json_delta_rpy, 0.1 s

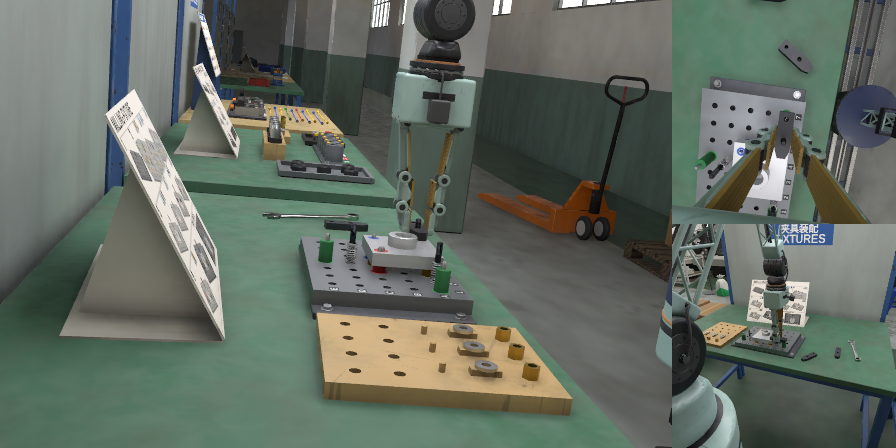R 650 22 83, 0 0 -100, -100 0 0, 28. Camera 944 1317 351, -12 -97 -22, -99 10 10

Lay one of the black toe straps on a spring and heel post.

{"arm": {"grip": 0.24}}
